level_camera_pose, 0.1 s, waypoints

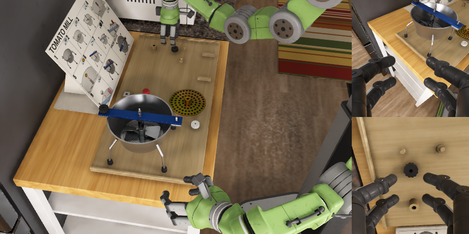R -19 932 1208, 1 100 -1, -20 -1 -98, 37, tips 18 -27 146, 18 27 146, -18 26 146, -18 -26 147. L 12 781 439, -51 58 64, 78 1 62, 44, tips 18 30 146, 18 -30 146, -18 -30 146, -18 30 146. Base. Camera 1003, 0 76 65, 100 0 0
R495733552501600499480499402037t500500500i500500500m500500500r500500500 L503695360449558564578501562044t500500500i500500500m500500500r500500500 B500500500

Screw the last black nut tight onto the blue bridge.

R495733552501600499480499402038 L503695360449558564578500562046t500501500i500500501m500500501r500500501 B501500500
